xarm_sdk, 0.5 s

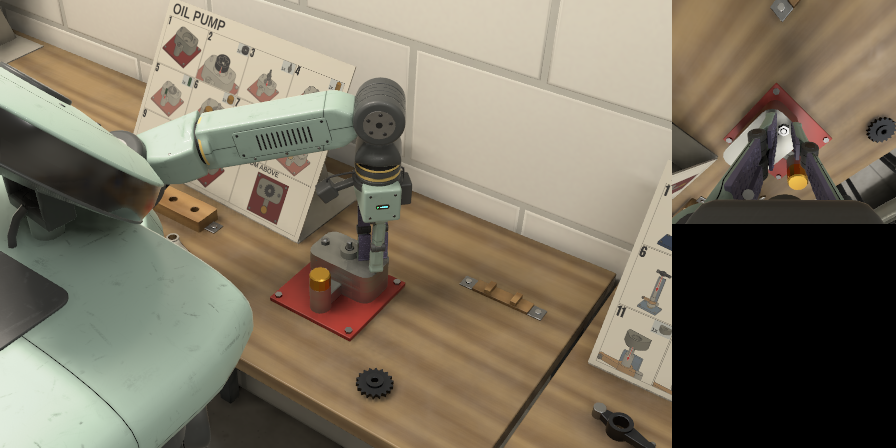R 664 -3 80, 0 0 -100, -71 -70 0, 18. Base. Camera -171 -541 914, 64 46 -62, 59 -81 0
arm.set_servo_cartesian([664.0, -2.9, 80.3, -180.0, 0.1, -45.3])
arm.set_gripper_position(127)
base.move(0.0, 0.0, 0.0)

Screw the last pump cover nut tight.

arm.set_servo_cartesian([664.8, -2.4, 83.3, -180.0, 0.1, -9.5])
base.move(0.1, 0.0, 0.0)
